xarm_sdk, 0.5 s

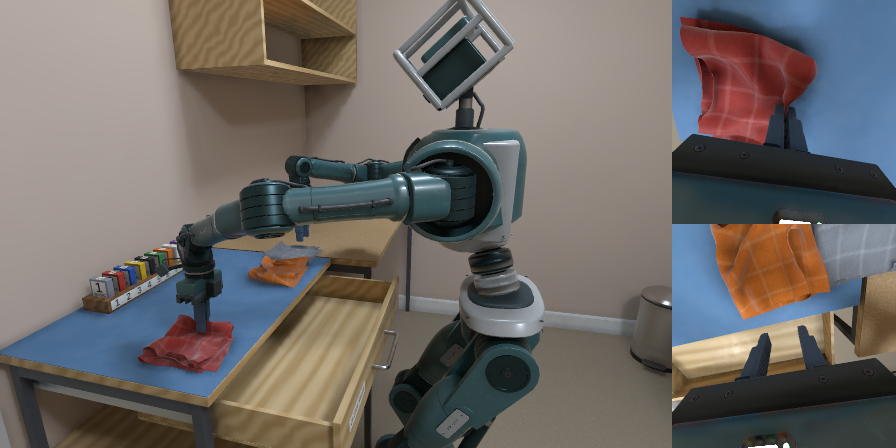R 479 -152 934, -1 -1 -100, 0 -100 1, 37. L 575 241 829, 0 8 -100, 1 -100 -8, 4. Base. Camera 28 959 1303, 29 -92 -27, -96 -29 -2
right.set_servo_cartesian([479.2, -152.4, 933.9, 179.3, 0.8, -0.2])
right.set_gripper_position(289)
left.set_servo_cartesian([574.9, 241.4, 829.3, -175.2, 0.1, 0.7])
left.set_gripper_position(28)
base.move(0.0, 0.0, 0.0)

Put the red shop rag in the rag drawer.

right.set_servo_cartesian([479.0, -152.4, 934.0, 179.4, 0.7, -0.3])
left.set_servo_cartesian([572.1, 254.0, 903.1, -176.4, 0.1, 0.8])
left.set_gripper_position(39)
base.move(-0.1, 0.1, 0.0)
